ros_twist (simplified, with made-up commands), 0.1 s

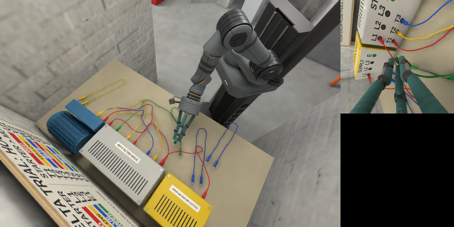R 480 317 122, 51 64 -58, 50 -76 -40, 16. Base. Camera 586 518 831, -13 -43 -90, -97 25 3

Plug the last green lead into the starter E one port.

twist: {linear: {x: 0.166, y: -0.051, z: 0.147}, angular: {x: -0.01, y: -0.01, z: -0.25}}
gripper: {position: 0.000}
cmd_vel: {linear: {x: 0.000, y: 0.000}, angular: {z: 0.00}}
